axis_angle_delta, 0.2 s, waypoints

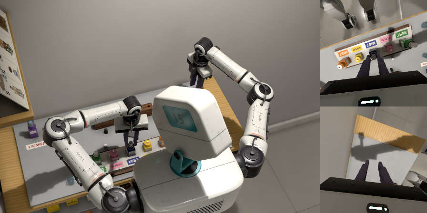R 569 -289 159, 0 0 -100, -99 -16 0, 36. L 400 70 120, 0 0 -100, 17 98 0, 25. Base. Camera -544 404 1728, 54 -26 -80, -35 -94 7

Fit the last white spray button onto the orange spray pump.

right position: 0.0 0.0 0.0
left position: 0.0 0.0 0.0; rotation: 0.54 0.80 -0.26 0.1; gripper: 3.0
base: 0.0 0.0 0.0
